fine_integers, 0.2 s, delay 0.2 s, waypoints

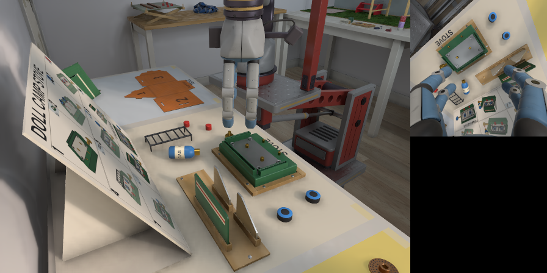R 674 386 168, 0 -1 -100, 66 75 -1, 95, tips 18 -57 147, 18 54 147, -18 54 147, -18 -54 147. Base. Camera 985 760 393, -46 -73 -51, -84 55 -4
67386,38640,16809,-11015,-29413,146,9490,1842,-5684,14699,1842,5406,14703,-1842,5406,14703,-1842,-5409,14702,0,0,0

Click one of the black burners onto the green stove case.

67133,43803,11379,-18424,-25469,138,6842,1842,-4521,14699,1842,3670,14701,-1842,3670,14701,-1842,-3672,14700,1,61,-2
